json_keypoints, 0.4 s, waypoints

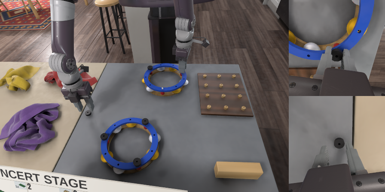R 532 -307 50, 0 1 -100, 8 -100 -1, 38. L 268 82 50, 0 0 -100, -98 21 0, 23. Base. Camera 976 57 592, -68 -17 -71, -14 98 -10
{"right": {"points": [532.3, -307.6, 170.0, 529.3, -278.0, 50.1, 534.1, -335.8, 49.8]}, "left": {"points": [267.9, 81.9, 169.9, 246.9, 86.3, 49.9, 289.0, 77.4, 49.9]}, "base": [0.0, 0.0, 0.000]}

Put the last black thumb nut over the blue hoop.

{"right": {"points": [531.2, -310.7, 158.6, 528.8, -281.4, 38.7, 533.5, -339.2, 38.5]}, "left": {"points": [268.0, 82.3, 170.2, 251.4, 85.5, 50.2, 284.1, 78.6, 50.2]}}
